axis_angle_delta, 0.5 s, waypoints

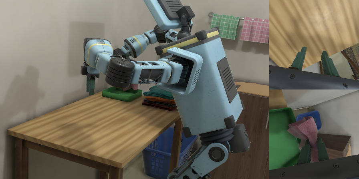R 559 -369 947, 0 -76 -65, -2 -64 76, 16. L 417 367 1012, 0 0 -100, -71 71 0, 39. Base. Camera -375 1755 1461, 37 -89 -26, -91 -40 8

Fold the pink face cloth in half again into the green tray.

right position: -0.2 0.1 -1.2; rotation: -1.00 -0.10 -0.01 1.6; gripper: 1.0
left position: 0.0 0.0 0.0
base: 0.0 0.0 0.0
